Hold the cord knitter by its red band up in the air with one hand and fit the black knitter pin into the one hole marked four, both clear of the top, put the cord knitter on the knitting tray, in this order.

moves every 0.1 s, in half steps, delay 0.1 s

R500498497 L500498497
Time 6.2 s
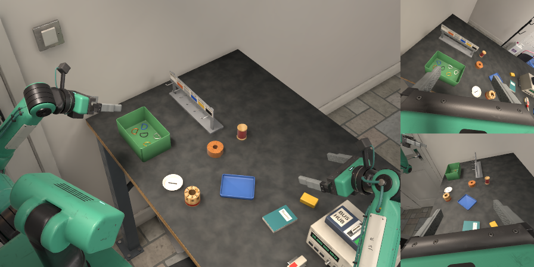C546 R576730444440547564574504567110e581758338 L433727507567554551572472436110e335767474

R500496497 L500494497
R500488497e500490503 L500488497e500488500
R500478497e499478502 L500476497e500478500
R500466497e499468502 L498466496e500468500
R498458496e500460503 L498458496e499458502
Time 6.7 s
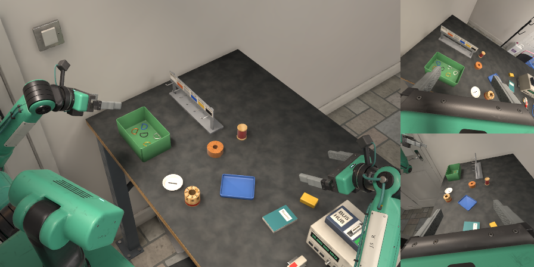C546 R576727444440547564574504567110e581756338 L433723507567554551572472436110e335765474

R500448497e501454506 L498448499e496446505
R500448497e501454506 L498448499e496446505
R500454497e499458504 L500454497e499452502
R500456497e500458503 L500456497e500454500
R500456497e499458502 L500456497e500456500
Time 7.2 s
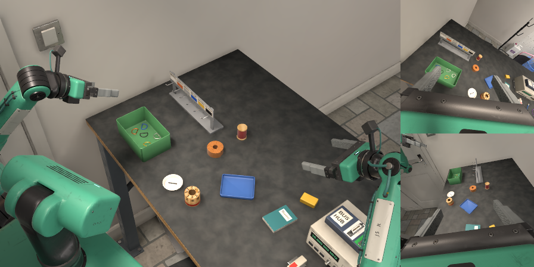C546 R576715444440547564574504567110e582745339 L433711507567554551572472436110e335753474

R500456497e500458503 L498456496e500456500
R500458497e499458502 L500458497e500458500
R500456497e500458503 L500456497e500456500
R498458496e499458502 L500458497e498456499
R498454496e499456504 L498454496e498454499
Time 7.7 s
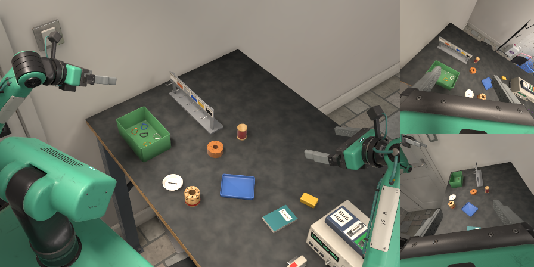C546 R577704444440547564574504567110e582734339 L433700507567554551572472436110e335742474

R500454497e499456504 L498454496e500454500
R500452497e499454504 L500452497e499452502
R500454497e500454503 L500454497e499452502
R500454497e500456503 L500454497e499454502
R500456497e500458503 L500456497e499456502
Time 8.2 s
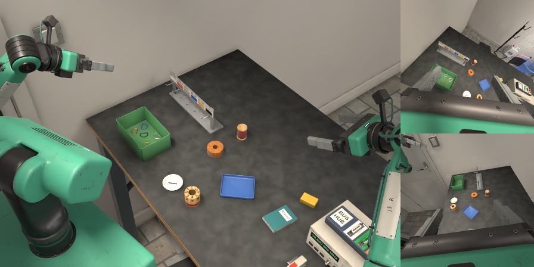C546 R576693444440547564574504567110e582722339 L433689507567554551572472436110e335730474

R500458497e499460504 L500458497e500458500
R500458497e499458502 L500458497e500458500
R498458496e499458502 L498456496e498456499
R498456496e500456503 L498454496e498454499
R500456497e498456503 L498456496e500456500
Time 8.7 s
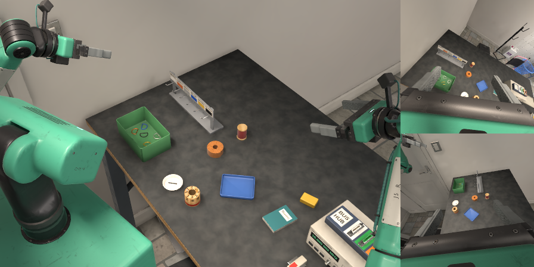C546 R576682444440547564574504567110e582712338 L433678507567554551572472436110e335719474

R500464497e499462502 L500464497e502466497
R500476497e497474500 L500476497e502478497
R500488497e499486502
hold
L500496497
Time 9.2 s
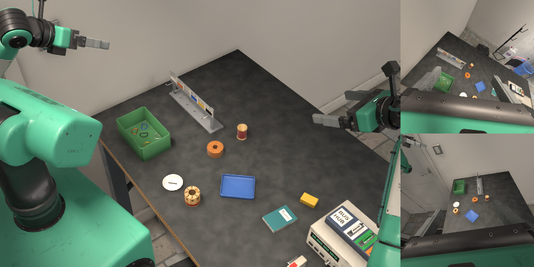C546 R576676444440548564574504567110e581703338 L433672507567554551572472436110e336712473

hold
R498496496
hold
R494504498 L498502496498498499500
R488514498 L497510498495496496494
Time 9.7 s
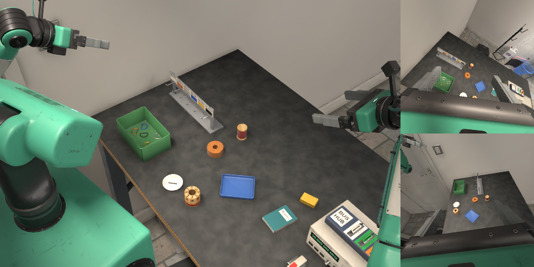C546 R576676444440547564574504567110e581703338 L433672507567554551572472436110e336712474

R476532501 L497526498489492494500
R465548503500498500497 L497540498482488491494
R451568504 L495554496476484489500
R444580506501498498500 L492562497473480486495
R439586506501498498500 L492568497470478486500
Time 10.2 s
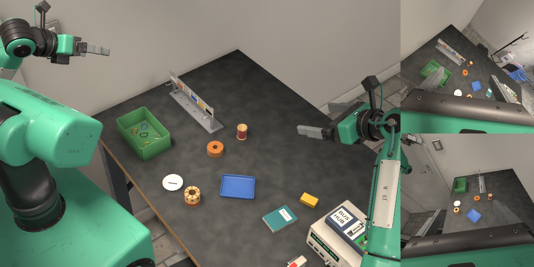C546 R568688445439548563574504568107e579710335 L433682507566557550575458449093e337721470

R439588506501496498496 L492570497468478485494
R439588506 L494570498470478486500
R438588507500496500500 L494568498470476486494e516558457
R440590508 L494568498470476486500e518556455
R441590507500496500497 L492568497470476486494e517554452
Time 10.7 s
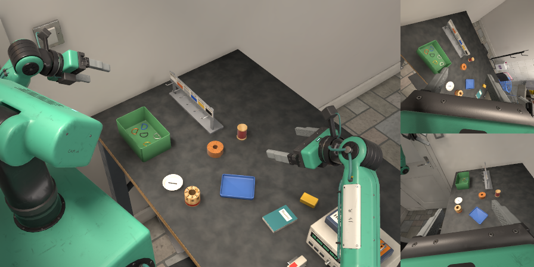C546 R552711448438548562572503570103e574724331 L431701507564562546575438479081e341737459

R441588507 L492570497472476488500e516548451
R440588508500498497497 L494568498472476488494e516546451
R440590508500496497500 L494570498472474488500e517542450
R438590507 L493570499472474488494e519540451
R440592508500496500500 L493570499472474488500e520538449
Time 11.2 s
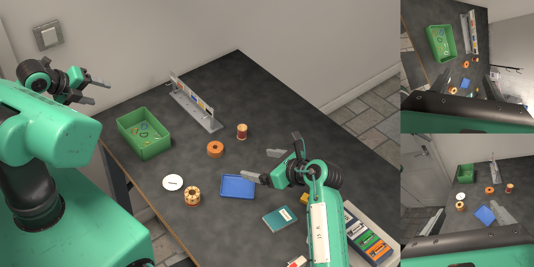C546 R537735451437549560570502572097e566736330 L429719507561566543568428514063e345750445

R440590508500496500495 L494568498472474488495e521536451
R440592511501496498500 L492568497472474488500e523534452
R441592510501496498497 L492568497473474489494e524532453
R443592511500496497500 L494568498472474490500e526528454
R443590511500496497496 L494568498472472490494e528526456
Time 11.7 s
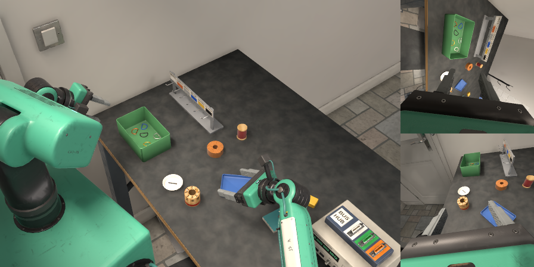C546 R521760454435549558567501574089e556747330 L428738507559570540553429546052e350759431

R444594512500496497500 L494570498473472489500e528526456
R446592513500494500496 L494570498475472490496e528524458
R453584514500494500500 L494562498476474491500e529520464
R459574513501494498500 L494556498478476493500e529516470
R471556508 L494542498482482494500
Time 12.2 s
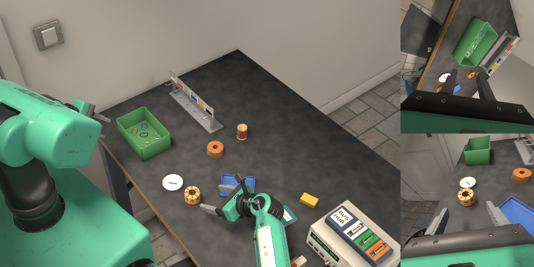C546 R508783459432549555563501578081e545755335 L426756508556574536533440573042e357766420

R481534505500498497500 L497526498488488496500
R492516501 L500512497
R497504500 L500502497500498500497
L500498497500500500497
hold
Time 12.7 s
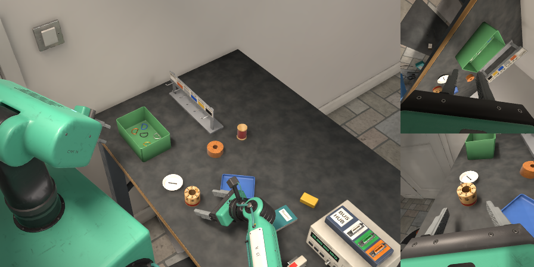C546 R504790460432550553562500579081e541757338 L426762508555575535525445579039e360767416

hold
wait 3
R501496496 L501496496
L499494494
hold
hold
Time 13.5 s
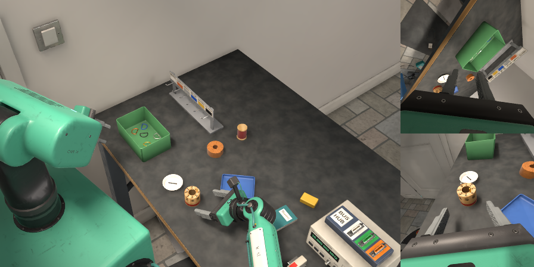C546 R504790460432550554562500579081e541757337 L426761507555576535525445579039e360767416

hold
R494502501502498501500 L500498497486480492500
R488506508 L500498497469456481500e556520494
R478514518 L501498498452434470500
R470518525500500500496 L501498498443422462500e604528491
R463522527 L501498498440416460500
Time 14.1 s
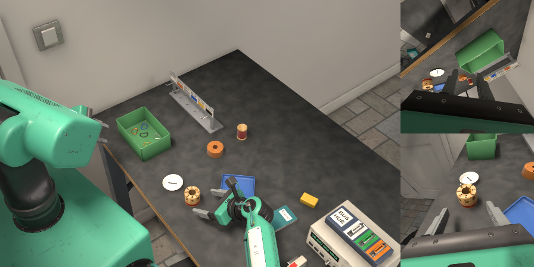C546 R502791462431550553561500579081e539758340 L426761507555576535496461592039e370771414

R463522527500500500494 L500498497439414462500e618516496
R467520522 L500498497437414460500
R474516517 L500498497437414460500e572502503
R484512510 L500498497437414460500e510500503
R489504504500500500488 L498498496439418462500e495500503
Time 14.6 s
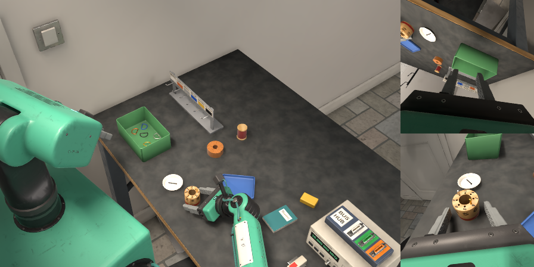C546 R494797469431550553561500579071e533759347 L426761507556575535427524564039e396774412

R494502501 L498498496448428466500e500500503
L501498498460444473500e508500503
R501498498 L501498498478468485500
L501498498491488495500
hold
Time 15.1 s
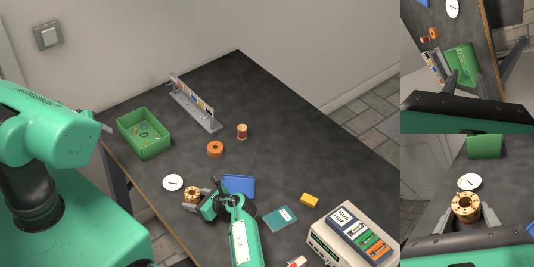C546 R492798470431549553561500579059e532759348 L426761507556576535419559501039e396775412

R501498498500500500460
R500498497500500500460
R500498497500500500460
R500498497500500500490
R500498497500500500490
R500498497500500500490
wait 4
R498492499 L507500495498498499500
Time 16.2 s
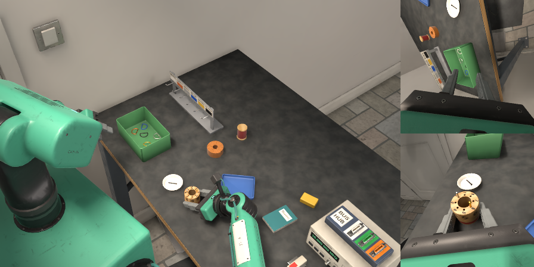C546 R492798470431550553561500579048e532759348 L426761507555576534419559500039e397775413

R500484500503502500500 L517502491496496499500
R504470501504506501500 L537508486490492500500
R507456501505512504500 L552512480484488500500
R513440506506518505500e505502481 L565518475480482499500
R521430512508522506500e503504480 L575520473477478500500
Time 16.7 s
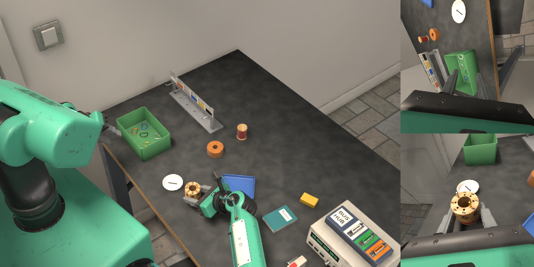C546 R493791471434547558566499575048e534759346 L434764504553579531420558490039e402774411

R532428515509524507500 L579522471477478500500
R542434518511526509500 L579522471476476501500e548494484
R553440524513528510500 L575524473473476502500e519496492
R559446529513528510500 L572526473473474502500e515496497
R557458528509524507500 L565526475476474501500e513498500
